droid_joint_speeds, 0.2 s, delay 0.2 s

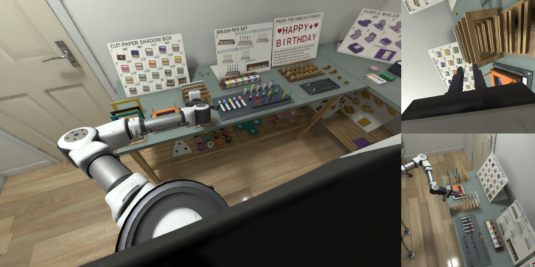R joints -41 83 103 128 -11 -80 -2, 776 -169 148, 90 -10 -43, -43 4 -90, 22. Torso joints 668. Base. Camera 237 -24 642, 54 -19 -82, -33 -94 0

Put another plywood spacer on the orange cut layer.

[0.37, -0.25, 0.28, -0.60, 0.84, -0.19, -0.37, 0.80, 0.002, 0.000, 0.000, 0.00]
